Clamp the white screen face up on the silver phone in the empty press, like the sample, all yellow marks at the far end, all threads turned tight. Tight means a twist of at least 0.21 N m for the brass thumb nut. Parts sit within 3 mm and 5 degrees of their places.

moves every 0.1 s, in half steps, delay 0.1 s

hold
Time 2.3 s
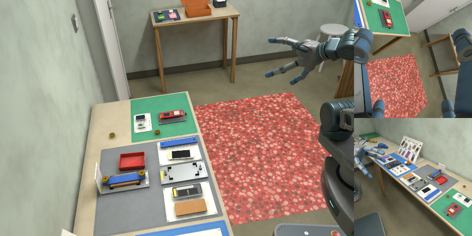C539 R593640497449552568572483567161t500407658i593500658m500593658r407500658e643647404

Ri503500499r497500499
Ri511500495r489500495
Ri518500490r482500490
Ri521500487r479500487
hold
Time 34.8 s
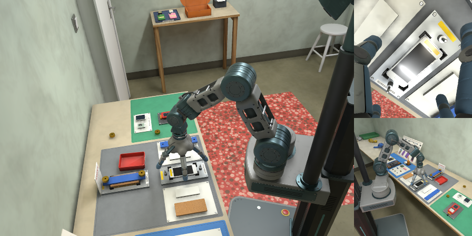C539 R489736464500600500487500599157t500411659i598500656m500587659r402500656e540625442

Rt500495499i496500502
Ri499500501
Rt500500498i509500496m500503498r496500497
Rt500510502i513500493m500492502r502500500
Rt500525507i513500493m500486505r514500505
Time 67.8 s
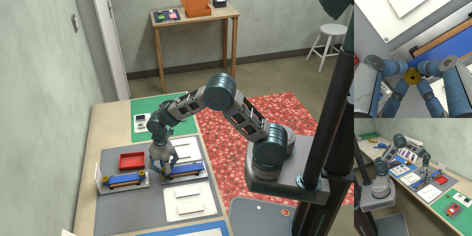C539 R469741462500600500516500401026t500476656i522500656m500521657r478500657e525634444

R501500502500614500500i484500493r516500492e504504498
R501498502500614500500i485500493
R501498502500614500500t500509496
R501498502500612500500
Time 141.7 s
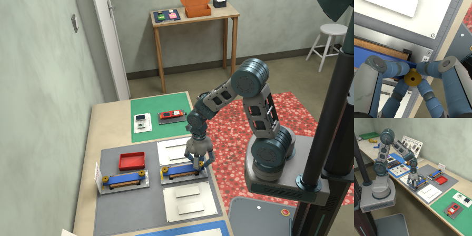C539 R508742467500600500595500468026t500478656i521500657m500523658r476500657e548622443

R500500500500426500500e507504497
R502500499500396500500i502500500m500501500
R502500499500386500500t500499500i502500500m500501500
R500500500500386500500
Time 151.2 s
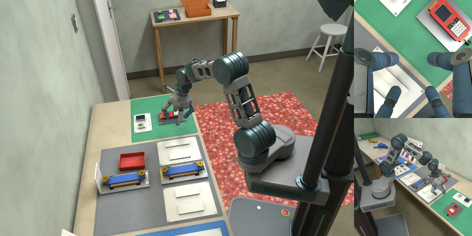C539 R483722535475595518596522516070t500456658i544500658m500544657r456500657e536627472

R485492540505494507500
R495498518
hold
hold
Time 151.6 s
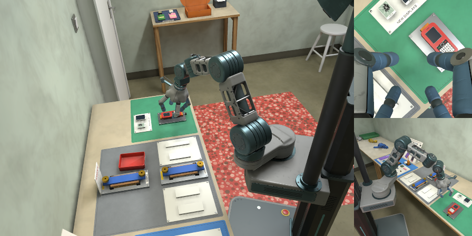C539 R480720542472594519595525520070t500456658i544500658m500544657r456500657e535628475

hold
hold
hold
hold
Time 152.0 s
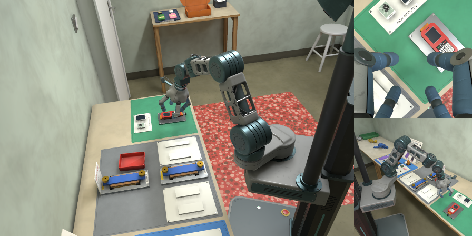C539 R480720542472594520595525520070t500456658i544500658m500544657r456500657e535628475

hold
hold
hold
hold
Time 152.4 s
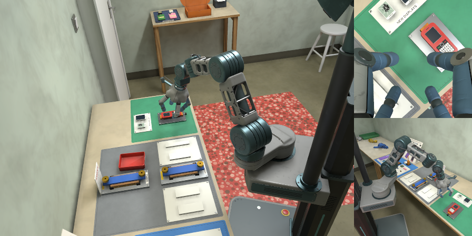C539 R480720542472594520595525520070t500456658i544500658m500544657r456500657e535628475

done
